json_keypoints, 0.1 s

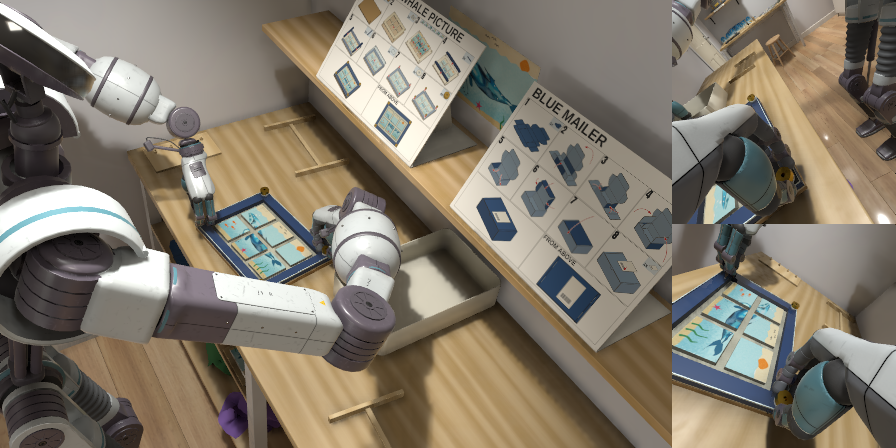R 665 113 53, 0 -1 -100, 4 100 -1, 13, tips 20 42 152, 34 74 154, 8 76 154. L 425 376 53, 1 0 -100, -1 100 0, 14, tips 22 -41 152, 33 -75 154, 8 -76 154. Base. Camera -25 -972 1342, 40 61 -68, 86 -51 5
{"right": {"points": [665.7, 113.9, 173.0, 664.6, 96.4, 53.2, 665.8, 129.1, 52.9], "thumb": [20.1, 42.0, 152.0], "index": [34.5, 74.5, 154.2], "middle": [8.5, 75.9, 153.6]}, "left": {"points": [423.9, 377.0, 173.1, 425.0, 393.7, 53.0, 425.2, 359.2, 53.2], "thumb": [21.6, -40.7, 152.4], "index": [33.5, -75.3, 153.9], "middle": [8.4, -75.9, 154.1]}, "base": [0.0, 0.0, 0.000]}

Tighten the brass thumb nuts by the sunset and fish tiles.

{"right": {"points": [664.3, 113.1, 173.1, 661.3, 103.1, 53.1, 667.4, 122.2, 53.1], "thumb": [24.4, 67.1, 142.7], "index": [32.0, 62.2, 149.9], "middle": [8.2, 63.9, 148.5]}, "left": {"points": [425.7, 376.2, 174.1, 428.6, 385.5, 54.1, 422.8, 366.4, 54.1], "thumb": [24.6, -67.7, 141.8], "index": [31.5, -61.7, 148.9], "middle": [8.5, -61.0, 148.1]}, "base": [0.0, -0.1, 0.000]}
